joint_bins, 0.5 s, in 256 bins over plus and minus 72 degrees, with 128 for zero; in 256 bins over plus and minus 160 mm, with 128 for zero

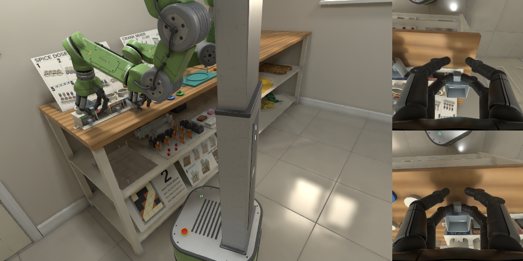R joints -33 -31 45 91 129 124 99, 364 -53 893, 14 -7 -99, 36 93 -1, 27, tips 18 -22 147, 18 21 147, -18 13 144, -18 -14 145. L joints -2 -38 58 94 47 -124 -62, 426 164 968, 25 -9 -96, 33 94 0, 27, tips 19 21 146, 18 -21 147, -18 -14 145, -18 13 145. Torso joints 809. Base. Camera -270 740 1333, 36 -77 -53, -93 -36 -9

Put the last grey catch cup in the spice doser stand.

129 129 126 127 130 125 129 54 128 128 128 128 128 128 128 128 128 128 128 128 128 127 127 129 128 129 126 55 128 128 128 128 128 128 128 128 128 128 128 128 128 128 128 128
